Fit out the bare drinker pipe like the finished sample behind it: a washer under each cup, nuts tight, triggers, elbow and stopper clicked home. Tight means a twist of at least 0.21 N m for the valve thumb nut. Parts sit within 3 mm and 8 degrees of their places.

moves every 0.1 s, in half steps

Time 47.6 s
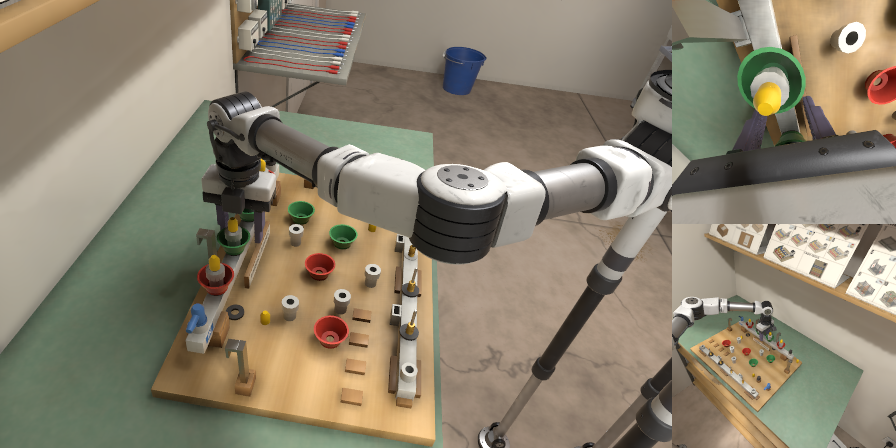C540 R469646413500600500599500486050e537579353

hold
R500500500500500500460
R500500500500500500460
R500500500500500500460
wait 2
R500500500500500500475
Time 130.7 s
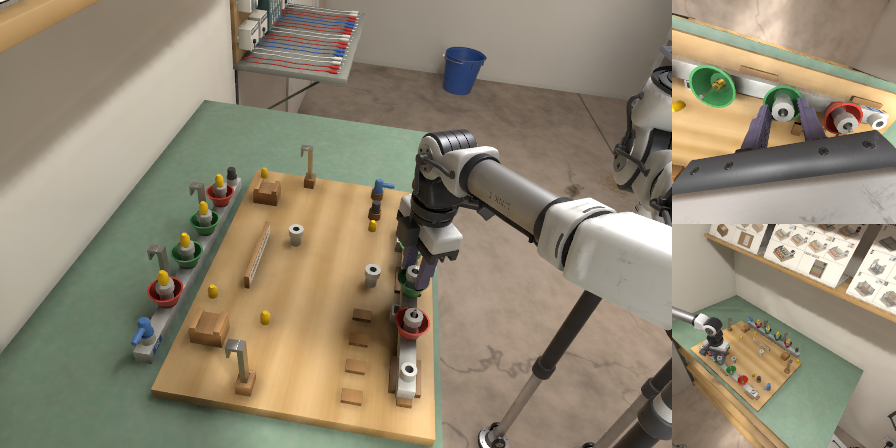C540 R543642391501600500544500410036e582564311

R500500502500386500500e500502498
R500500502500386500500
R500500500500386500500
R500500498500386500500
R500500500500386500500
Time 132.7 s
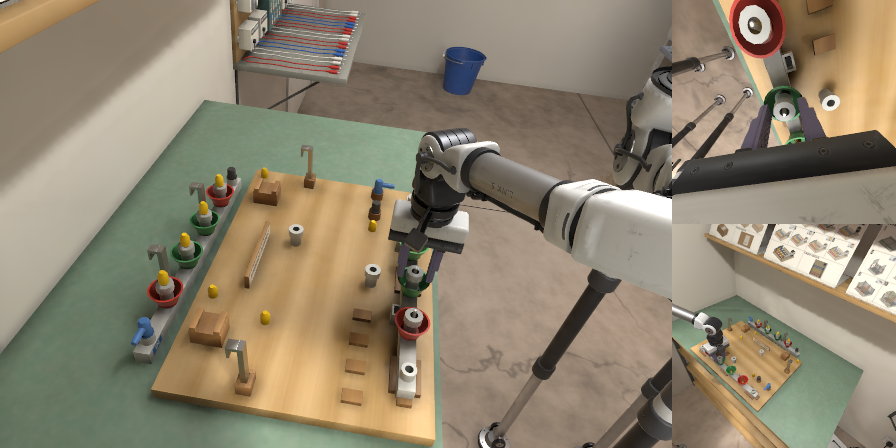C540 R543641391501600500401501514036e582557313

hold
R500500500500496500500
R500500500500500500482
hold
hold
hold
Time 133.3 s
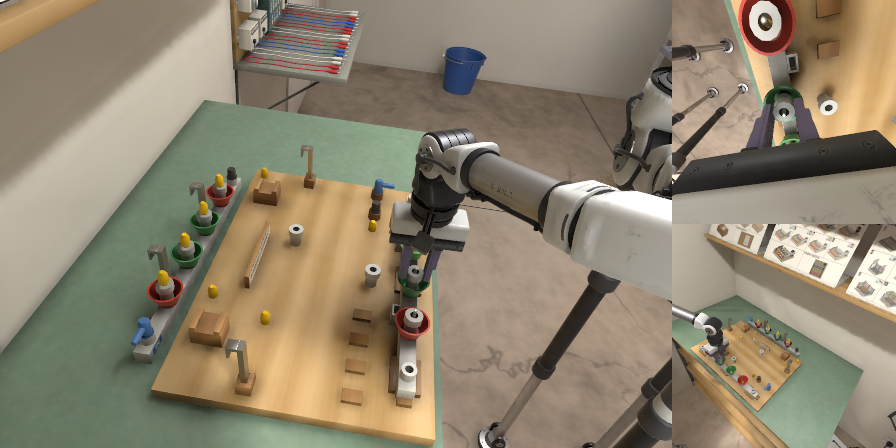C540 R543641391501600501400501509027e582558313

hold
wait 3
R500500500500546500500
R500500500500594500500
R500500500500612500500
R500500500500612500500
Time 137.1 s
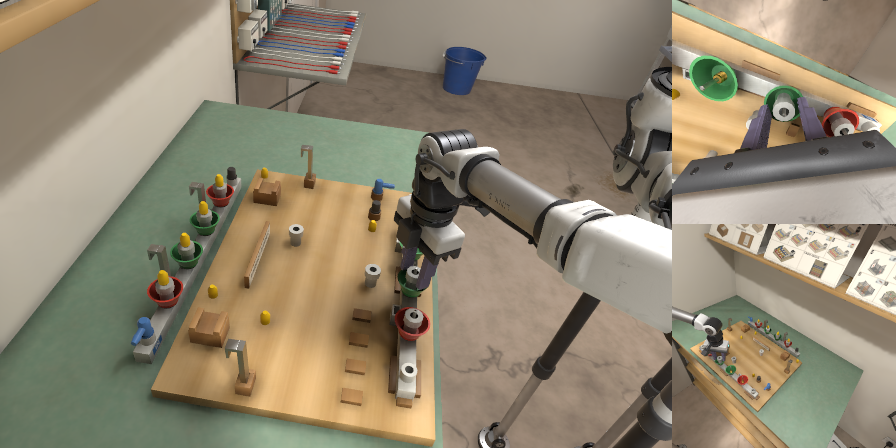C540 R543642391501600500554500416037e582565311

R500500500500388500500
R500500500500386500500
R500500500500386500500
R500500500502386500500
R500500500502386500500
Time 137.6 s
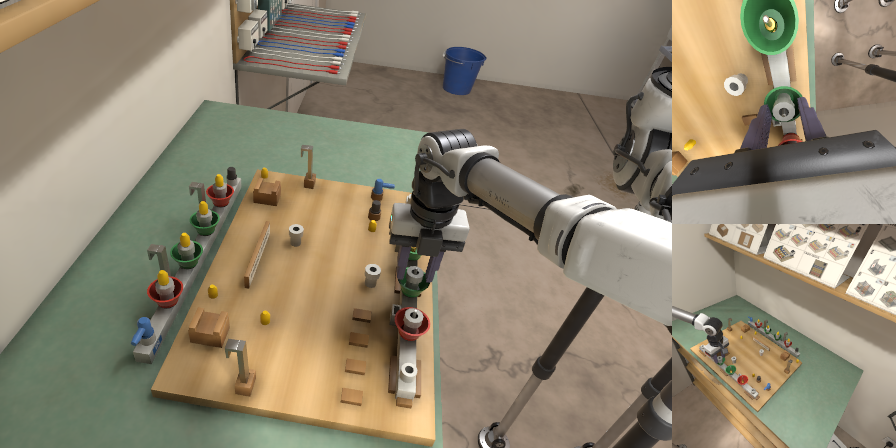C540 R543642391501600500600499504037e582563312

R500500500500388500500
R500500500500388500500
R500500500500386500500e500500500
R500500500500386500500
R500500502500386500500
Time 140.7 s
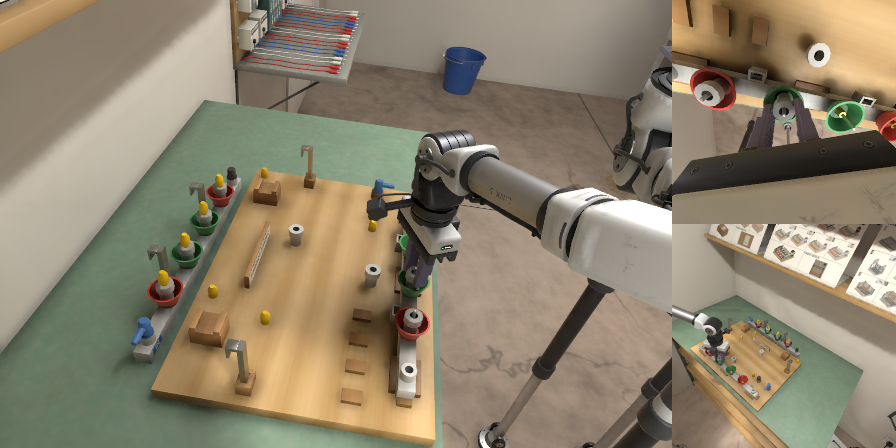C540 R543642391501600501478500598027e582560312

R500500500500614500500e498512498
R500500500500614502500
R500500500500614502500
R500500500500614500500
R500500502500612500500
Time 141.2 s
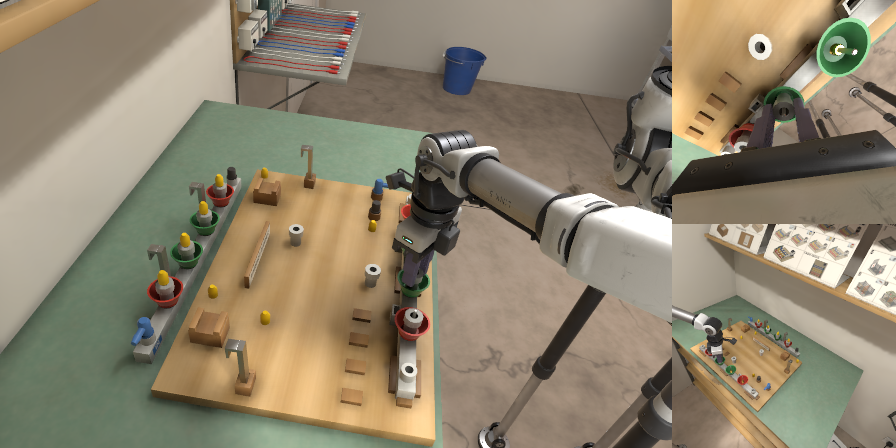C540 R543642391501600501574499568027e582562312

R500500502500612500500e498510500
R500500500500614502500
R500500500500614500500
R500500500500614500500
R500500500500614500500
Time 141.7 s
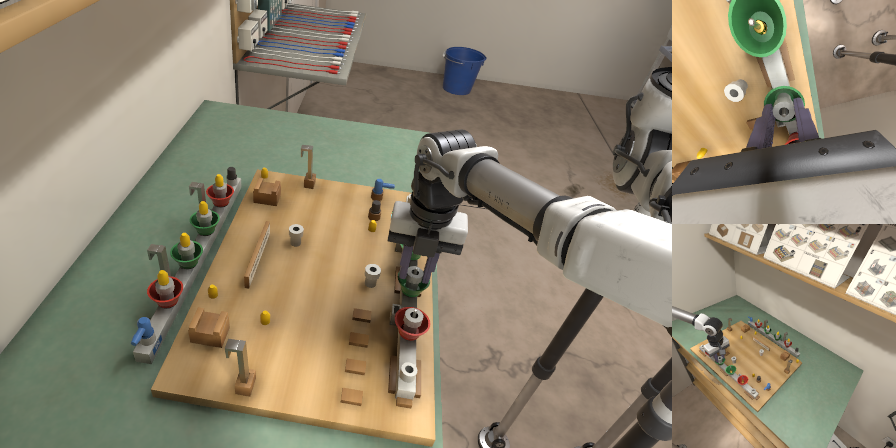C540 R543642391501600500596499471027e582564312

R500500500500614500500
R500500500500614500500e500510498
R500500500500612500500
R500500500500612500500
R500500500500614500500
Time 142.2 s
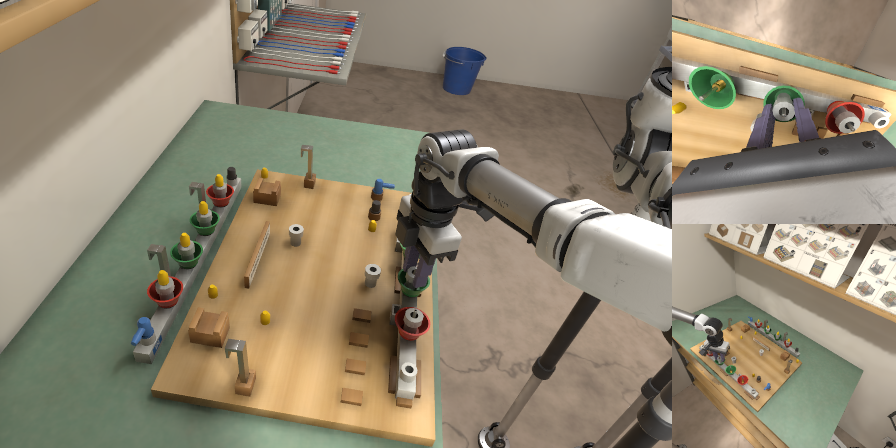C540 R543642391501600500523500403027e582565311

R500500500502614500500
R500500500502606498510e505510495
R500500500500568500500
R502500500500526500500
hold
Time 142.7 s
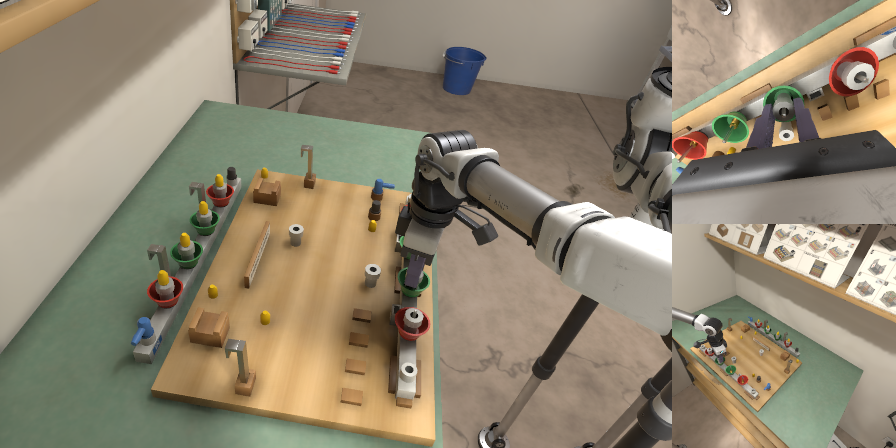C540 R543642391501600500462500407032e582566311

hold
hold
R500500500500492500500
R500500500500454500500
R500500500500412500500
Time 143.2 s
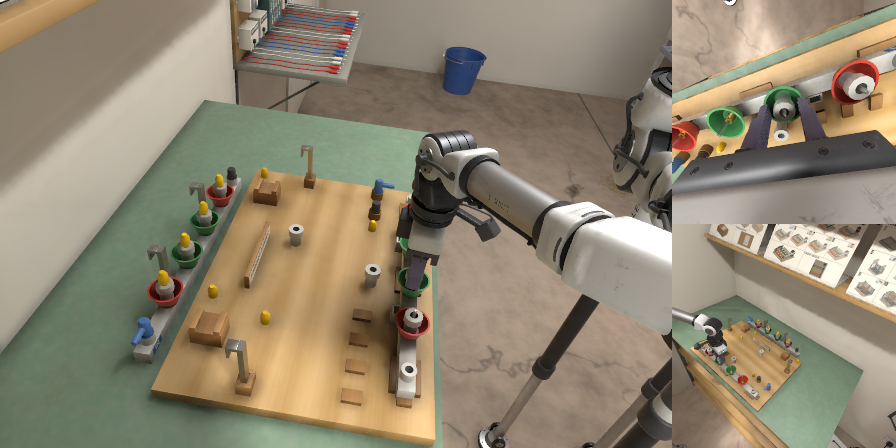C540 R543642391501600500484500401037e582566311

R500500500500390500500
R500500500500386500500
R500500500500386500500
R498500500500386500500
R498500500500386500500
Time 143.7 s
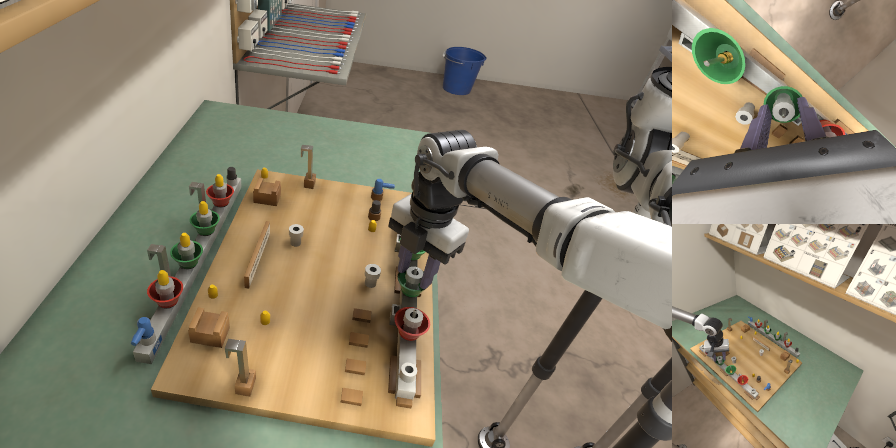C540 R543642391501600500577499437037e582564312

R500500500502388500500
R500500500502388500500e504502499
R500500500500386500500
R500500500500386500500
R500500500500388500500
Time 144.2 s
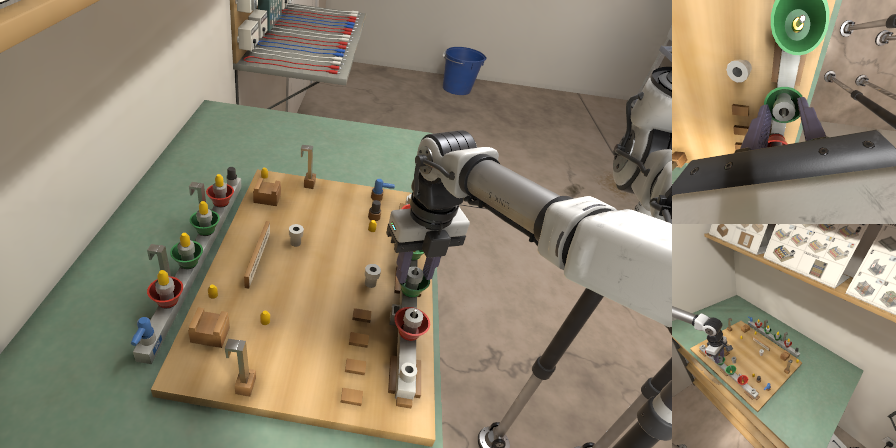C540 R543642391501600501594499535037e582564312

R500500500500388500500
R500500500500386500500
R500500500500386500500
R500500500500386500500e500500500
R500500500500386500500
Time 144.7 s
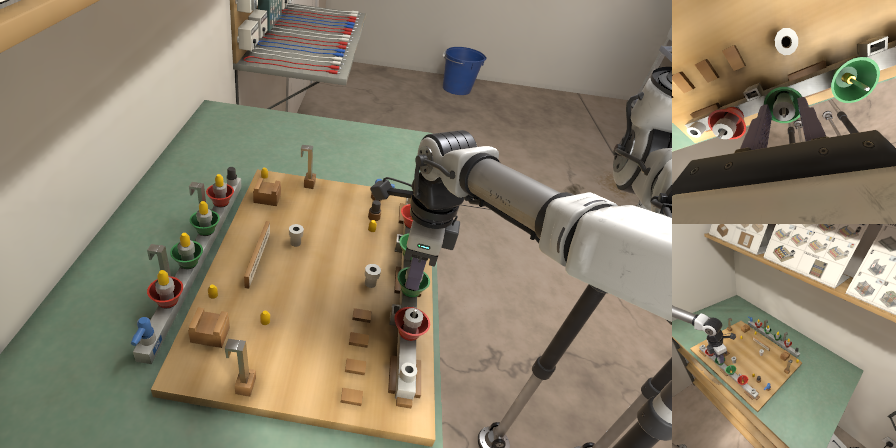C540 R543642391501600501517499598037e582562312

R500500500500386500500
R500500500500388500500
R500500500500388500500
R500500500500386500500
R500500500500386500500
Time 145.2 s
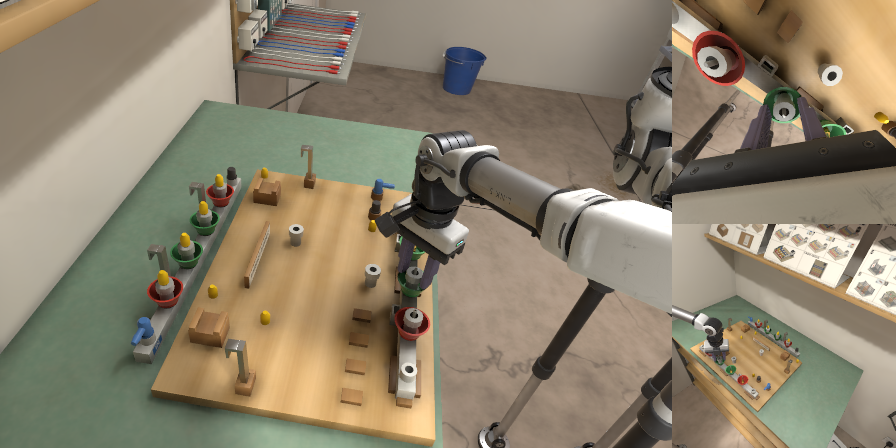C540 R543642391501600500424500565037e582560312

R500500500500386500500
R500500500500394500500
R500500500500434498500
R500500500500476498500
R500500500500496500500
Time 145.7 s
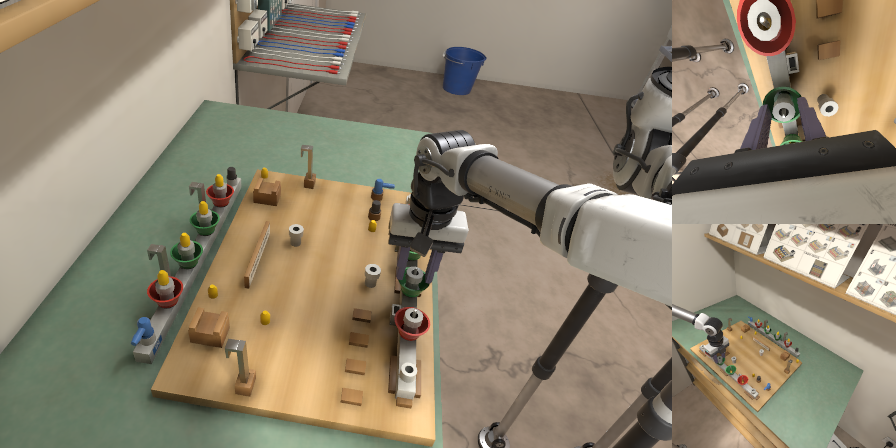C540 R543642391501600500400501509037e582559313

R500500500500500500482
hold
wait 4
R500500500500500500492
hold
hold
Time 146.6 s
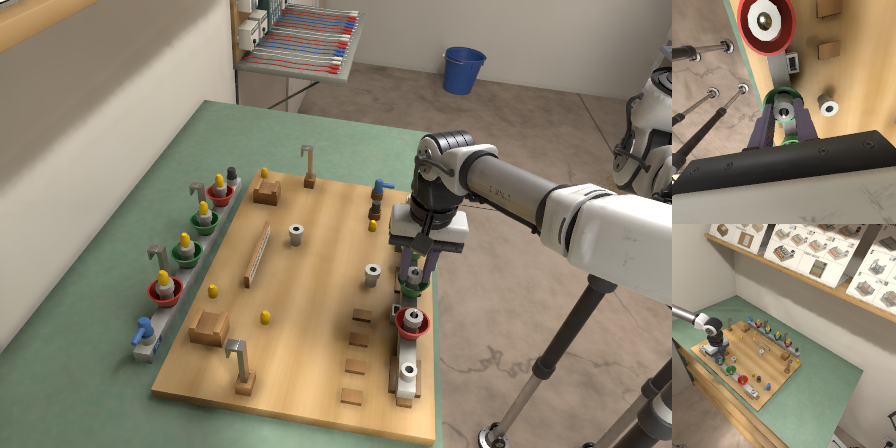C540 R543642391501600500400501509025e582559313

R500500500500546500500
R500500500500592500500
R500500500500612500500e501514496
R500500500500614500500
R500500500500614500500
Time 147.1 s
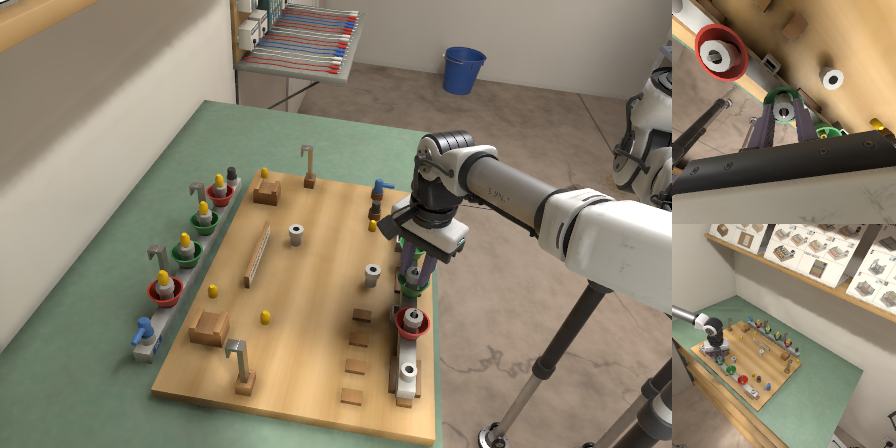C540 R543642391501600500433501574025e582561312

R500500500500614500500
R500500500502612500500
R500500500502612500500
R500500500500614500500
R500500500500614500500e503510494
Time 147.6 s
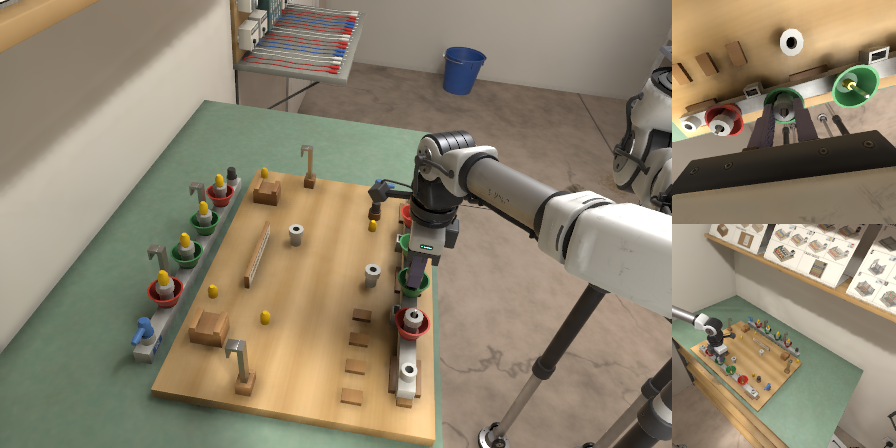C540 R543642391501600500530500595025e582562312

R500500500500614500500
R500500500500614500500
R500500500502614500500
R500500500502614500500
R500500500500612500500e500510498
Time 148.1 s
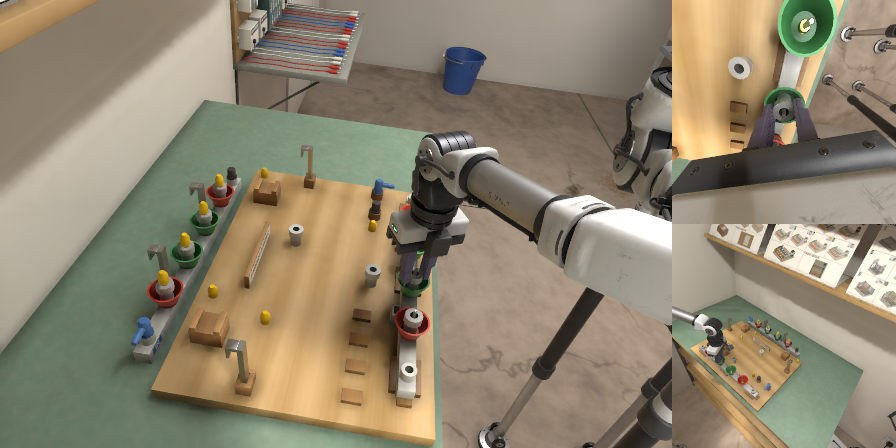C540 R543642391501600500598499522025e582563312

R500500500500612500500
R500500500500614500500
R500500500500614500500
R500500500500614500500
R500500500500614500500e500508498
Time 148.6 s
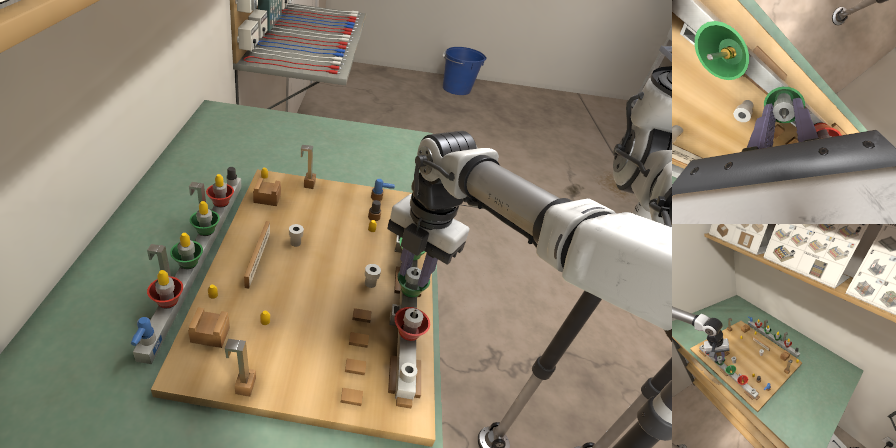C540 R543642391501600501568500427025e582565311

R500500500500614500500
R500500500500614500500
R500500500500616500500
R502500500500610500500
R500500500500572500500e498506502
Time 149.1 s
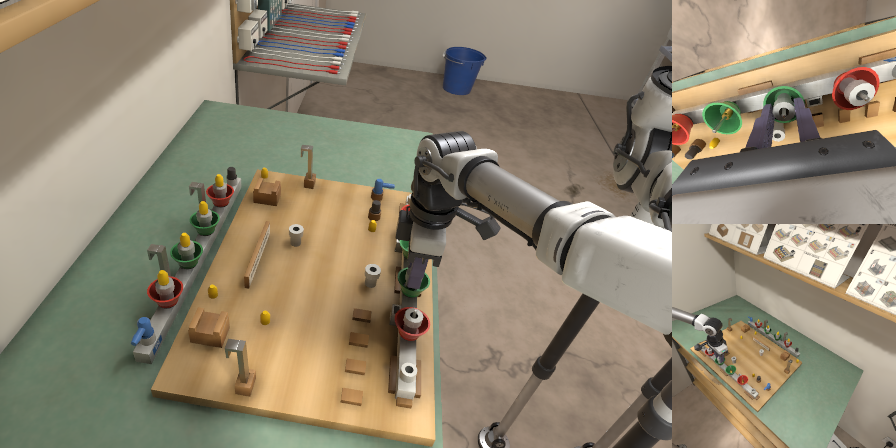C540 R543642391501600501475501403028e582566311

R500500500500530500500
hold
hold
R500500500500534500500
R500500500500562500500
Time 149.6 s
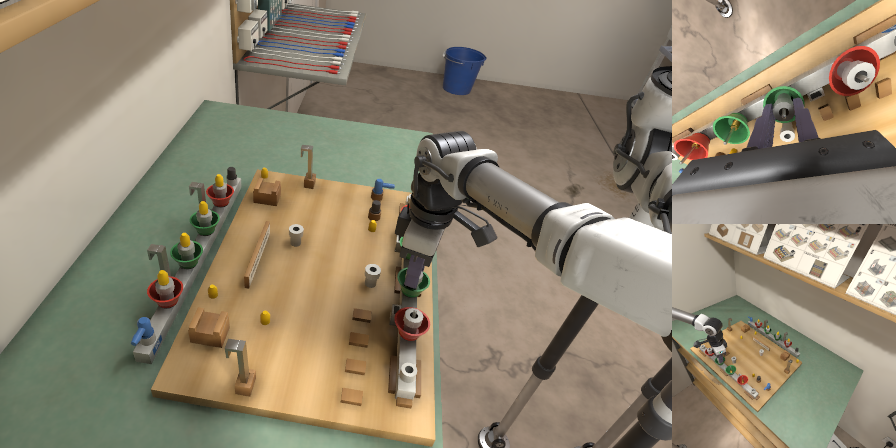C540 R543642391501600501454501411026e582566311

R500500500500548500500
hold
hold
hold
R500500500500504502512
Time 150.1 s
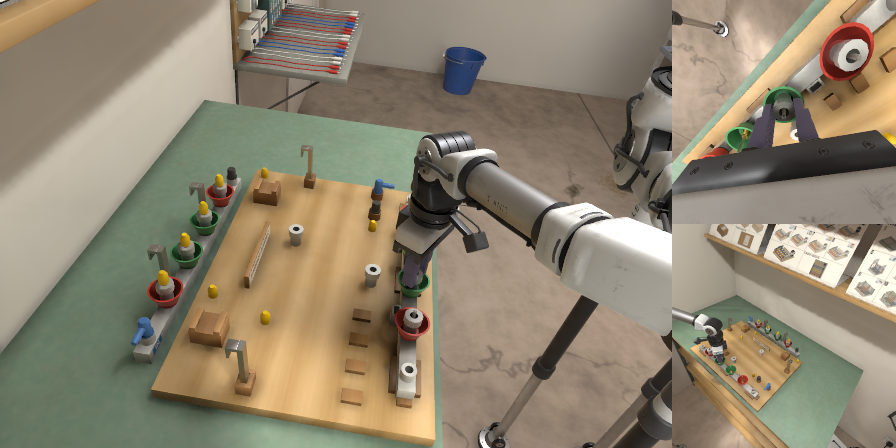C540 R543642391501600500438501422026e582566311

hold
hold
hold
hold
hold
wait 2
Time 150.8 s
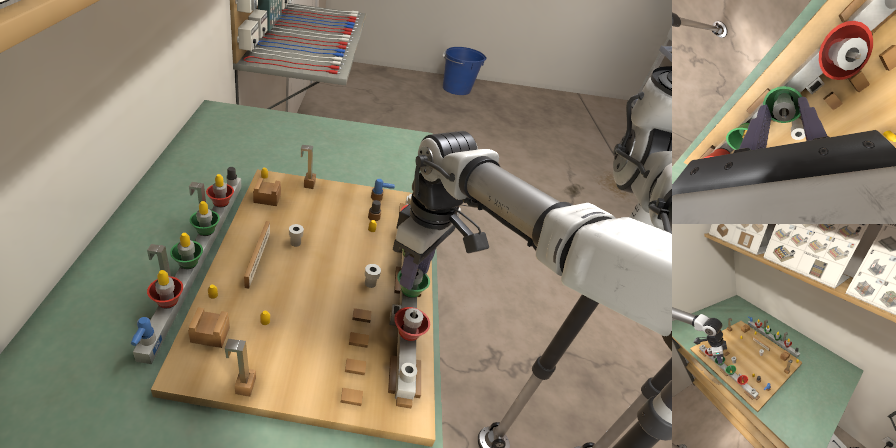C540 R543642391500600500436501423038e582566311

R500470500500498500500
R498442502500490500504
R494442503500468500500
R489460507500446498500
R487476508500430498500
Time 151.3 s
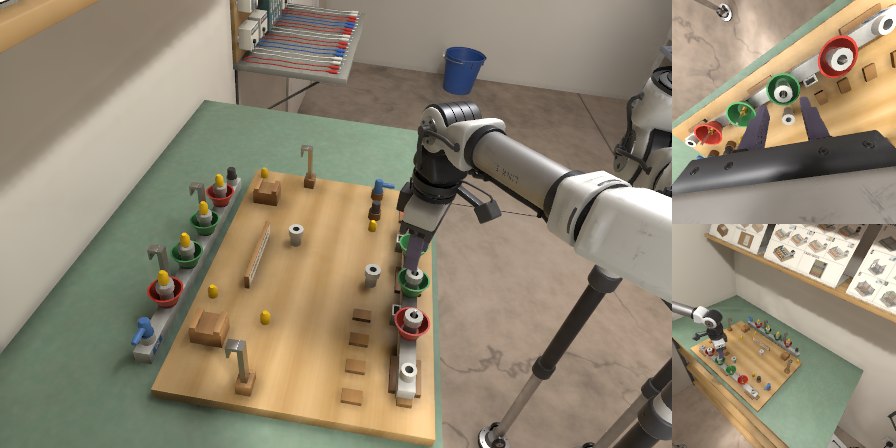C540 R541631392501600500461501408042e583560312

R485488510500420500500
R485496510500416500500
R485500508500416500500
R485504510500416500500
R483506510500416500500
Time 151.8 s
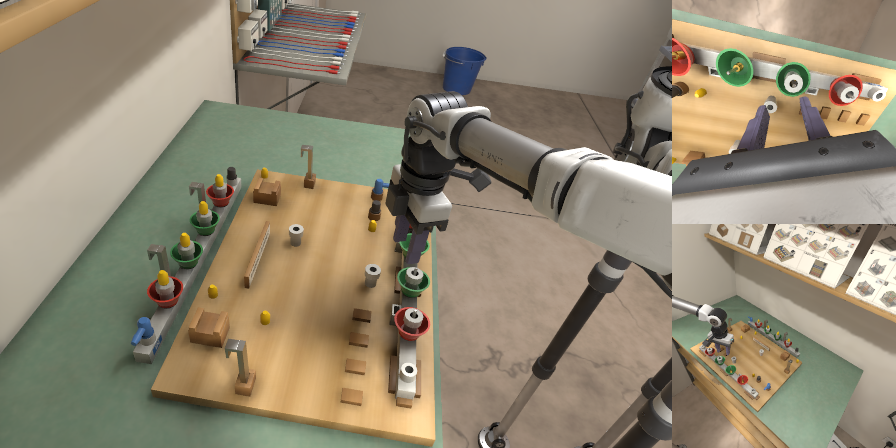C540 R537631394501600500536500407042e579555316

R483506510502416500500
R485508508500416500500
R485510508500416500500
R485512510500416500500
R485512510500416500500e482522502
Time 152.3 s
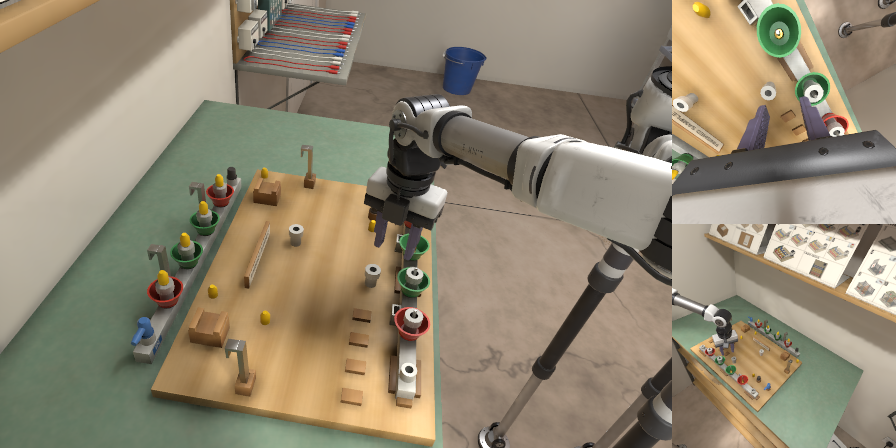C540 R533633397501600500591499459042e574551319

R483514510500416500500e480528501
R483518510500416500500e481512506
R485520510500416502500
R485524510500416502500
R485530508500420500500
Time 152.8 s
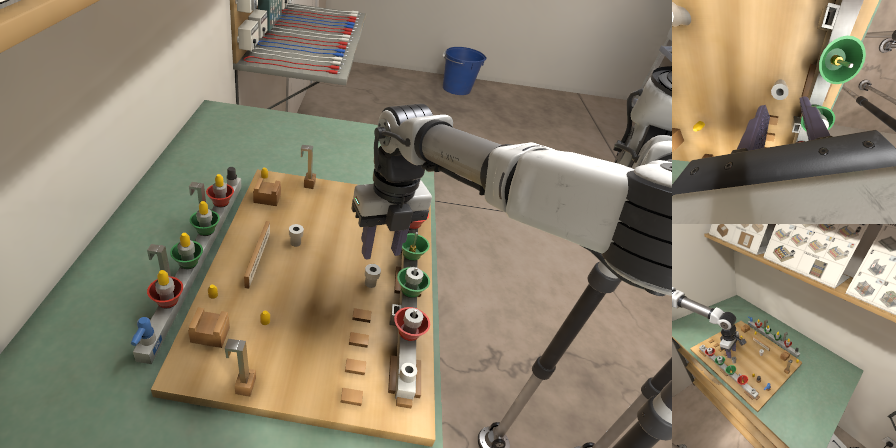C540 R529639399501600500594499534042e569554322

R489538507500436500500
R491540505500456500500
R496526503500478500500
hold
hold
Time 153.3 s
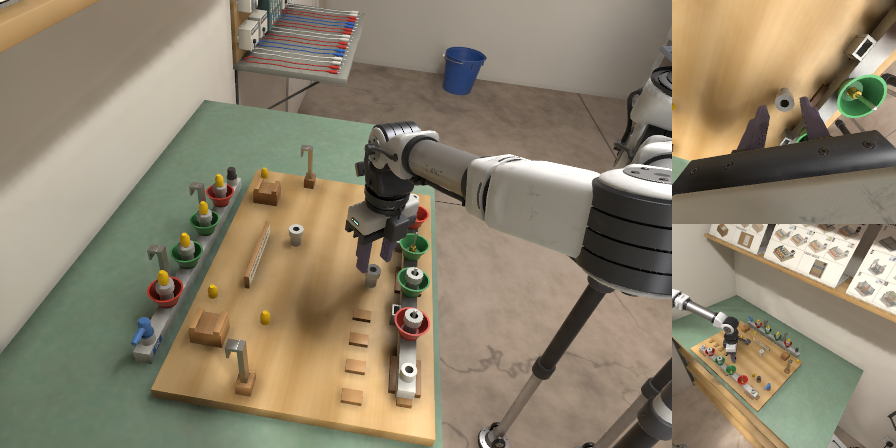C540 R527645400501600500581499558042e565557324

R502500500
R502502500
R502510500
R502518500
R500526500
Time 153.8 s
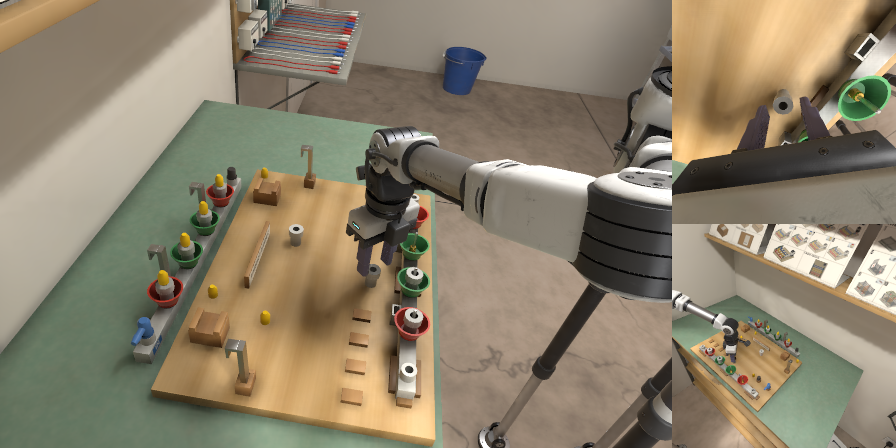C540 R528648401501600500581499558042e564558324

R500528500
R500518500
hold
R500500500
R500500500500500500476
hold
